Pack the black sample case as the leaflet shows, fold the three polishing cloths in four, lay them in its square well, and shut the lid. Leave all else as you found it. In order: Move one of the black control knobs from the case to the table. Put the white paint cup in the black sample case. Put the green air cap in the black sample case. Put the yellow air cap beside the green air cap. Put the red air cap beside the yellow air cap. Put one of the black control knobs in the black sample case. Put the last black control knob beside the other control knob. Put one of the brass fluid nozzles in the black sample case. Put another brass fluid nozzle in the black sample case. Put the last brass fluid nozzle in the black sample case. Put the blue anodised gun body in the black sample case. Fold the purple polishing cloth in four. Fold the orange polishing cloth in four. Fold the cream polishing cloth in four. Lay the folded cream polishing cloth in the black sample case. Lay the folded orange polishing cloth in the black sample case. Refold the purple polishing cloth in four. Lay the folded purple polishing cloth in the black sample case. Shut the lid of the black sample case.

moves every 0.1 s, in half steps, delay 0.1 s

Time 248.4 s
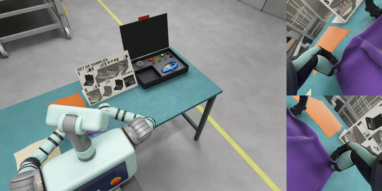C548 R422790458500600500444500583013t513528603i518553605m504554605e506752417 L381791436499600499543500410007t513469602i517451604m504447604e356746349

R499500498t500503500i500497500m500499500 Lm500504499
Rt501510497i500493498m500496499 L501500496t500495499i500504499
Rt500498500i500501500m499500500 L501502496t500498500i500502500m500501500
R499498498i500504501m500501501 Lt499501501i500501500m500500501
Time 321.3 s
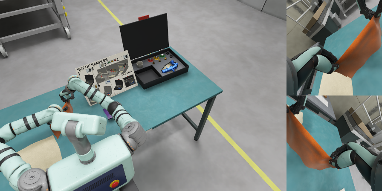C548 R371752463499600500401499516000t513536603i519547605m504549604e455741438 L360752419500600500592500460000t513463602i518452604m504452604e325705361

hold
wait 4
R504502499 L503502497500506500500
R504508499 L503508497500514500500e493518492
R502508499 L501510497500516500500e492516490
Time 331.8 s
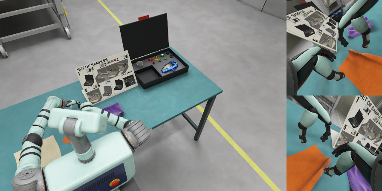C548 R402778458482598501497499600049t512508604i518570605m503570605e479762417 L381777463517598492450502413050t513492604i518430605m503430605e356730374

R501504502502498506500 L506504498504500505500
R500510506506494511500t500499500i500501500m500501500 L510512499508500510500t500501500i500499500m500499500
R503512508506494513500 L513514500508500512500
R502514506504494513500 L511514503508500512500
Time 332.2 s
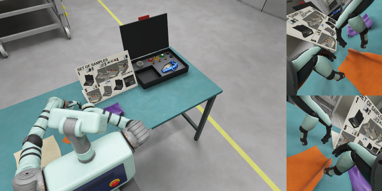C548 R401779458477597502495496600050t512508604i518570605m503571605e482762418 L382779463514599495450502413050t513492604i518430605m503429605e356731374

R500514506504494513500 L511514501508500510500
R500514506504494513500 L510516499508500510500
R501518504503496509500 L508518499
R500520500 L506520498
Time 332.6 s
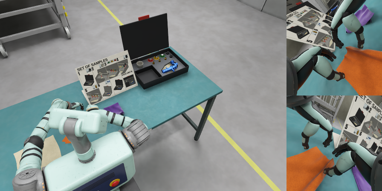C548 R401783460468595504491492599051t512508604i518571605m503571605e489762419 L384783464505600500450503413051t513493604i518429605m503429605e357734373

R498516501 L501518497
R497514499e499494504 L501514496
R499510498 L501510497
R499504498 L501506497
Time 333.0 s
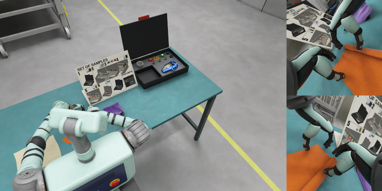C548 R401788461466594505491492599051t512508604i518571605m503571605e490762419 L384788464505600501450503413051t513493604i518429605m503429605e359735373

hold
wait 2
R501498497
hold
L499494496
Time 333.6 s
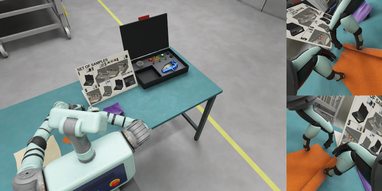C548 R401789461466594505491492599051t512508604i518571605m503571605e490761419 L384790464505600501450503413051t513493604i518429605m503429605e360735373

hold
hold
hold
L501498496
R499498498 L501502496
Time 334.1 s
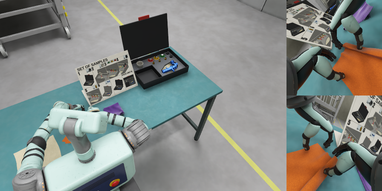C548 R401789461466594505491492599051t512508604i518571605m503571605e491762419 L384789464505600501450503413051t513493604i518429605m503429605e360735373

R497500497 L501504496
L501502497
R499498498 L499500498
R500500500 L499502496
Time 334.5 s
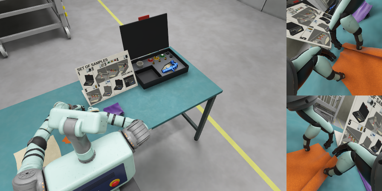C548 R400789461466594505491492599051t512508604i518571605m503571605e490762419 L384790464505600501450503413052t513493604i518429605m503429605e360736373

R500500500
R499500498 L501502497
hold
hold
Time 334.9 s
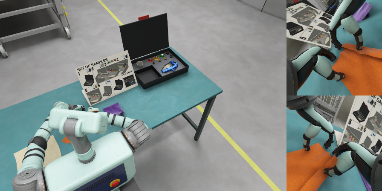C548 R400790461466594505491492599051t513508604i518571605m503571605e490762419 L384790464504600500450502413051t513493604i518429605m503429605e360736374

Rt500499500 Lt500500501
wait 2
R500500500
R497500499
R497500499t500499500
L499502496
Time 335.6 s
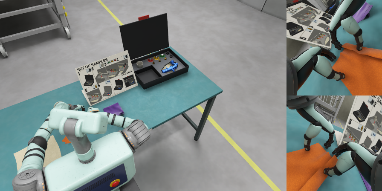C548 R400790461466594504491492599051t513507604i518571605m503571605e490762419 L384790464504600500450502413052t513493605i518429605m503429605e361735374

R499502498
Lt500500499
Rt500502500i500498500 L499502496t500498499i500502500m500502500
R499502496t500509500i500494500m500497500 L498502494t500501500i500501500m500501500
R499502492502500499500t500514499i500491500m500495500 L497502492t500495500i500505500m500503500
R499502492t500520497i499488498m500493499 L495502491t500497500i500502500
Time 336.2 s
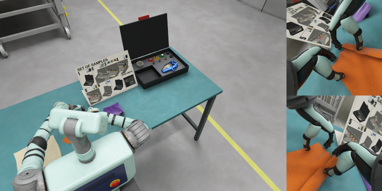C548 R400790461466594504490492599048t513509604i518569605m503571605e490762419 L384790464504600500450502413049t513492604i518430605m503430605e360736373

R500502494t500516497i499490498m500493499 L495502491t500495500i500505500m500505500
R500500494t500514497i500490498m500492499 L497502492t500496500i500505500m500505500
R499500492t500510498i500492499m500492499 L497502491t500496500i500505500m500505500
R499500492t500507498i500493499m500493499 L497502491t500496500i500505500m500505500
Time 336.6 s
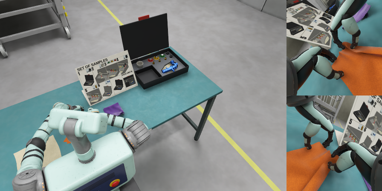C548 R400790459466594505490491599021t514527602i517557603m503564604e490762418 L384790463504600500450503413041t513487604i518434605m504434605e358736372

R499500492t500506499i500494500m500493500 L497502491t500497500i500506500m500505500
R499500492i500496499 L497502491t500497500m500505500
R501502491t500505499i500496499m500495500 L497502492t500497501i500506500m500505500
R501502491t500505499i500495499m500495500 L497502492m500505500
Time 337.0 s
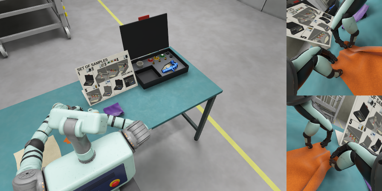C548 R400790458466594505490491599004t514536600i517549603m504556603e490763417 L383790462504600501450503413029t513482604i518441606m504440605e357737371

R499504492m500495500 L497504491t500493501i500506500m500505500
R499504492t500505499i500494499m500496500 L497504491t500496500m500505500
R499502490t501507498i500493498m500496500 L497506492t500496500i500505500m500505500
R499504490m500496500 L497506492t500496500m500505500
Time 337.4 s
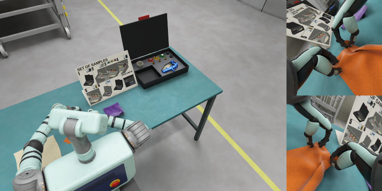C548 R400791457466594505490491599000t514537601i518548604m504551603e490763416 L382790460504600501450503413016t513476605i518448606m504447605e355738370

R499504492t501508497i499492497m500496500 L496504493i500506500m500505500
R499504492 L496504493t500496500i500506500m500505500
Ri499491497 L497504492t500496500i500507499m500505500
Rt501509496m500497500 Lt500496500i500507499m500505500
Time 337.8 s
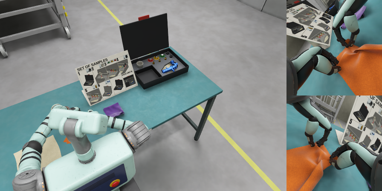C548 R400791456466594505490491599000t514538601i518548604m504548602e490764416 L382790459504600501450503413007t513472604i518452606m504452605e354738369

Lt500496500i500506498m500505500
Lt500495500m500505500
Lt500499500i500505499
Lt501491497i499506498m500503498
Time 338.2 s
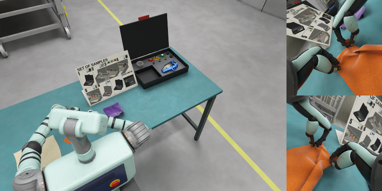C548 R400791455466594505490491599000t514537602i518547604m504547602e490764415 L381790459505600501450503413000t513470605i518457605m503457606e354739368

Lt501483494i498511496m500506497
L499498498t501484494i498509496m500504497
Ri499491496 L499500498t501491497i499504498m500500499
L499500498t500499499i500494501m500495500
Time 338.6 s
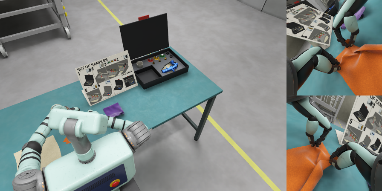C548 R400791455466594505490491599000t514537602i518547604m504547602e490764415 L381790459504600501450503413000t512469605i518458605m503458605e354738368

L499496496501498502500t500501499i500492500m500494500
L499492496i500491500m501494500
L501486497500500500500t500505500i500490499m501493500
L502484499t500503500i500495499m500496500
